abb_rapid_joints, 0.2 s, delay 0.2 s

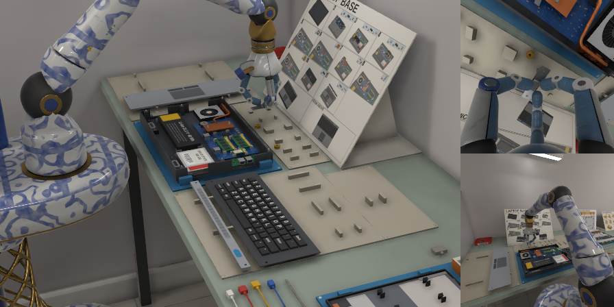R joints -2 39 5 81 -3 61 -82, 597 52 34, 0 1 -100, 1 100 1, 14, tips 0 -16 132, 12 7 133, -13 7 133. Torso joints 449. Base. Camera -69 -1615 832, 29 84 -46, 94 -34 -3
MoveAbsJ [-2.5,39.0,4.5,80.6,-2.9,60.6,-82.2], vmax, fine, tool0;
g_MoveTo 13.8;
Set_thumb [0.0,-15.8,132.4];
Set_index [11.9,6.9,132.8];
Set_middle [-13.1,7.5,132.6];
Set_torso [448.6];
Set_base [0.0,0.0,0.0];

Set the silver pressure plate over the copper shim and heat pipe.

MoveAbsJ [0.2,24.4,5.2,103.5,-2.3,52.4,-83.6], vmax, fine, tool0;
g_MoveTo 0.0;
Set_thumb [0.0,-13.6,130.3];
Set_index [6.9,3.8,129.8];
Set_middle [-8.1,4.4,129.6];
Set_base [0.0,-0.1,0.0];
